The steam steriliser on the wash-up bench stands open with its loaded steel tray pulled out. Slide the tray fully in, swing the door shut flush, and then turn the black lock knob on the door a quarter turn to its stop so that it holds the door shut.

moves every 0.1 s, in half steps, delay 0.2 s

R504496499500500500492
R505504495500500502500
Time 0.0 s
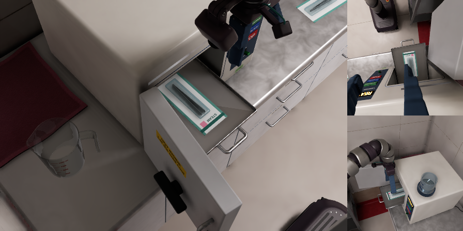C560 R541690393501600500427501432116e594598375

R509516487503498503475
R518534475505498505500
R528554464506498507471
R532570457509496510500
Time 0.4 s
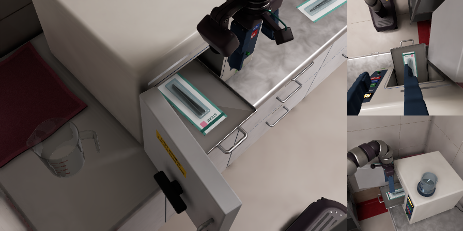C560 R543695390499600501427500431090e596597370

R536574456511496512468
R536576454511498510500
R534574454511498510471
R534578456511496510500e507534428
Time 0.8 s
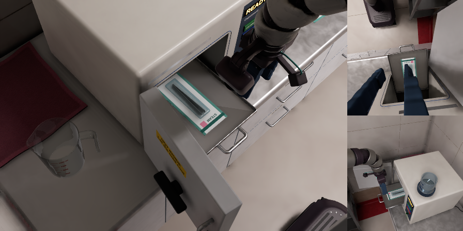C560 R549712380491599507429499430048e600599354

R533580459511496512477
R528582464511496512500
R524586465511496510487
R519588470511496510500
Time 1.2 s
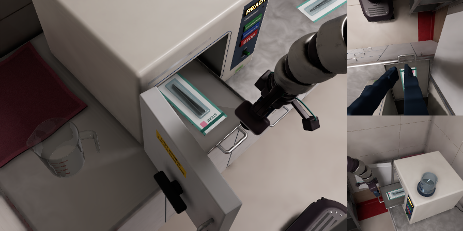C560 R556730372483597514431498428014e600607342

R516592475511496510495
R510588483511496512500
R506582492511498510500
R501566498506498507500
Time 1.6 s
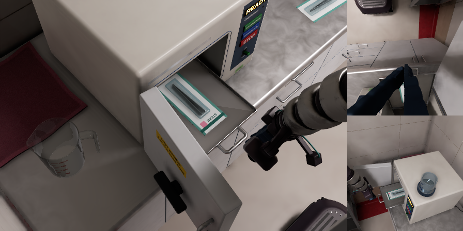C560 R559750367476595521433500426000e595621336

R498542500503498505500
R500522500
R501504498
R501496498500500502500
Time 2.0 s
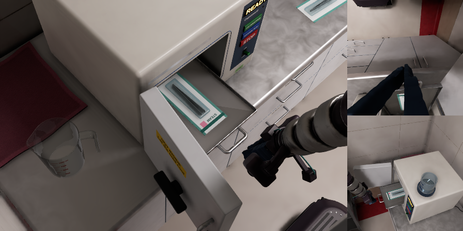C560 R558762367472593525434500425000e591631336

R502496500
hold
hold
hold
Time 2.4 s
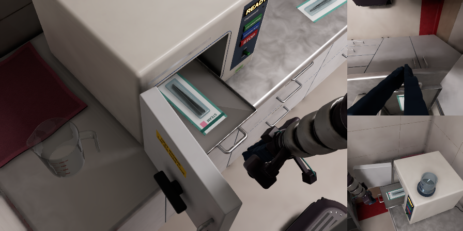C560 R558762367472593525434500425000e591632336

R502494501
hold
R504494501
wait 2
R495496512
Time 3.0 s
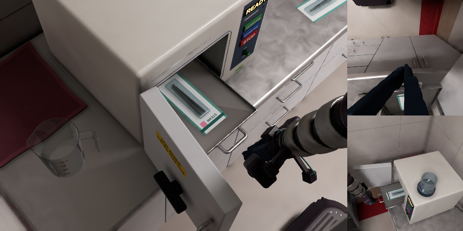C560 R558761367472593525434500425000e592631336

R485496524
R475498533503500505500
R467498539509500510500
R458496548514500515500
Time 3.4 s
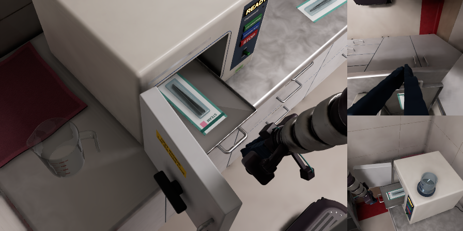C560 R556761371472592525434500425000e590632339

R447494559517500520500e490532509
R444484564518500524500
R446474565520500524500
R442470566520500522500
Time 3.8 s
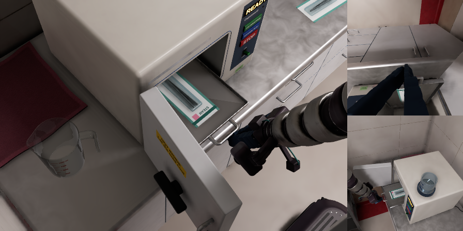C560 R544761383459584535434500425000e588639341

R438472567520500522500
R438474567518500522500
R445484561517500520500
R455492552514500515500
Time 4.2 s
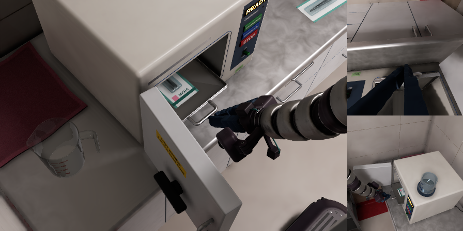C560 R532757396449573545434500424000e586646344

R467496539509500512500
R476498529
R484500520
R489500515
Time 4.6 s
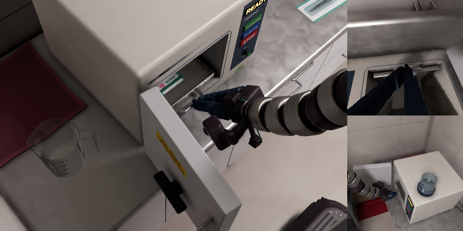C560 R523756406442563551434500424000e584651350

R491500513
R493500512
R494500510
R496500509
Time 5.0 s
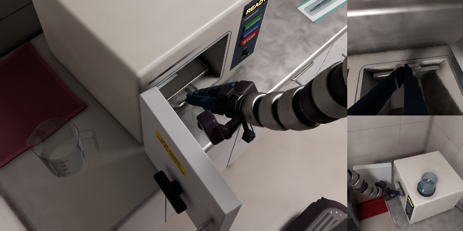C560 R520756409441563551434500424000e583652354

R496500507
hold
R499500504
hold
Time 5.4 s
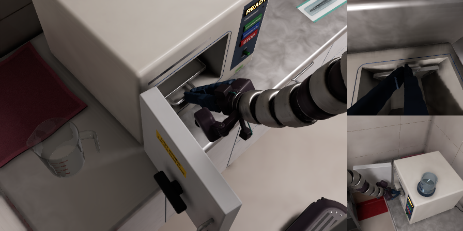C560 R518756411441563551435500424000e583652355

hold
R508492490500496498500
R516482473501490496500
R531464449500482492500
R541452434501476487500
R546442429502474483500
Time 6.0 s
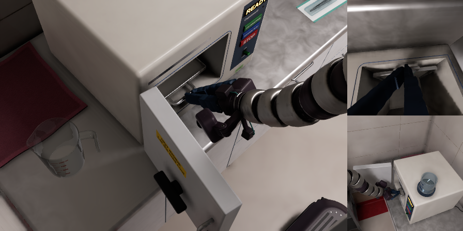C560 R520753407440564548439501421000e586647350

R543438425501472481500
R533430426503472481500e536404479
R531428426503474479500
R523418426503476479500
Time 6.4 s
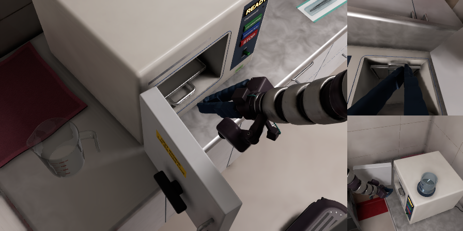C560 R529739390439571535460510409000e593630342

R516414432505476478500
R515416436505476478500
R513414437505476478500
R513412437505476478500
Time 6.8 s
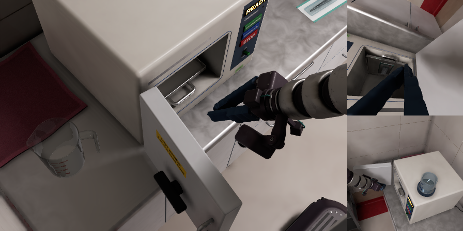C560 R532724377443578528476517404000e603609337

R511410435505474480500
R509416436503474481500
R502418434503474481500
R484424430503472479500
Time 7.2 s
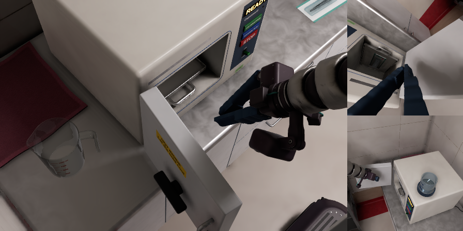C560 R534705363450584521497523403000e612592336

R469438427503470479500
R450456430503470481500
R435472432502470483500
R427486438501472487500
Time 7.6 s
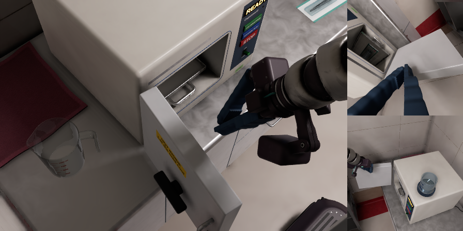C560 R528690348458590514521525405000e608586336

R426496444501474489500
R430516450500478492500
R432536451500478494500
R455560468501486498500
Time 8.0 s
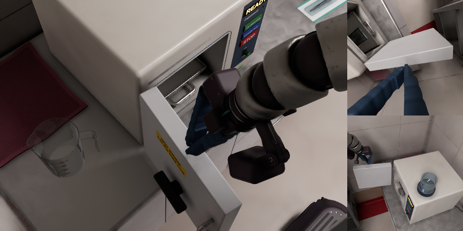C560 R512688335467594507543522412000e591595332

R483576484500494502500
R503566497
R509542502
R504516501
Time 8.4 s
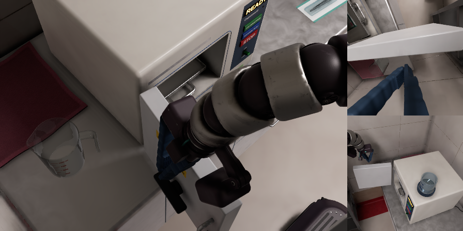C560 R503703329470595505551521416000e582607329

hold
R504498499
hold
hold
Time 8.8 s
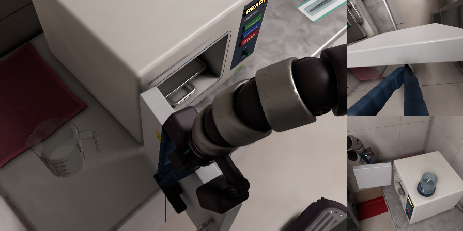C560 R503707329468595505550521416000e582608330

R516496504
R528496512
R542496520502498500500
R549496525504498499500
R561498530506498499500
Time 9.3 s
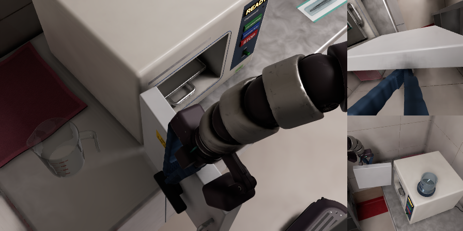C560 R508707332468595505551522417000e586605332

R563496536507498502500
R572498540509500504500
R579496544512500505500
R584496549514500505500
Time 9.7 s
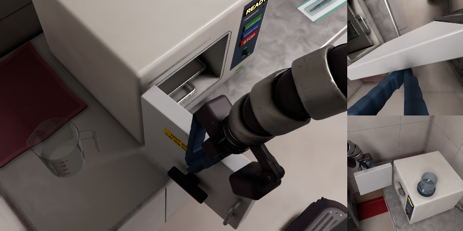C560 R521707339465593510551528419000e596598334

R585494553516500506500
R585496559516500506500
R582498564516500506500
R574496574516500506500
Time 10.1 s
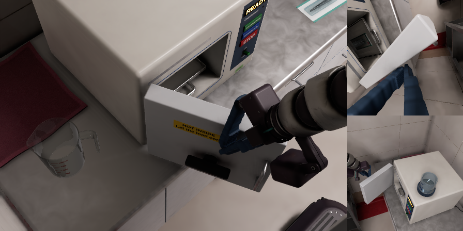C560 R539707351459589520550540423000e610592331

R567496580517498504500
R559496588519500503500
R552498592519500503500
R538498594520500505500
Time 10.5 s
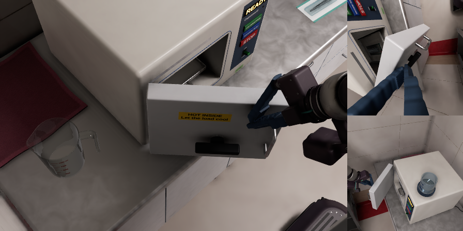C560 R553707369454584530548552430000e620593329

R525496593520500505500
R514494587520500505500
R505496585519502503500
R497498577517500504500e476542502
